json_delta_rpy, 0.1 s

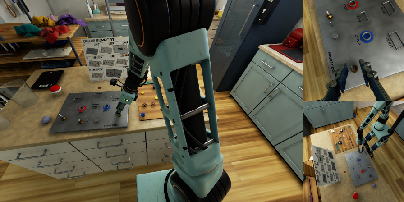R 442 244 67, 7 46 -88, 99 -14 0, 33. Base. Camera -2 123 611, 66 -10 -74, -15 -99 0

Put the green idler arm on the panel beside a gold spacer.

{"arm": {"position": {"x": 11.4, "y": -8.3, "z": 16.0}, "rotation": {"roll": 0.0, "pitch": -0.1, "yaw": 0.4}, "grip": 0.31}}
